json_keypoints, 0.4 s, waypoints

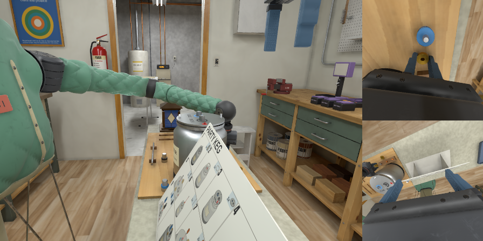R 766 -121 1223, 0 0 -100, 0 -100 0, 110. L 762 329 788, 0 1 -100, 97 -23 0, 28. Base. Camera 598 -499 1189, -2 96 -27, 100 2 1
{"right": {"points": [766.2, -120.5, 1343.3, 766.0, -55.7, 1223.2, 765.9, -185.7, 1223.5]}, "left": {"points": [762.5, 328.5, 907.7, 785.5, 323.6, 787.6, 738.6, 334.8, 787.8]}, "base": [0.0, 0.0, 0.000]}

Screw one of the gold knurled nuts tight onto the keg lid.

{"right": {"points": [766.2, -120.5, 1343.3, 766.1, -55.6, 1223.2, 766.0, -185.6, 1223.3]}, "left": {"points": [762.0, 328.9, 916.6, 771.5, 327.3, 796.6, 751.7, 331.9, 796.7]}, "base": [0.1, 0.0, 0.000]}
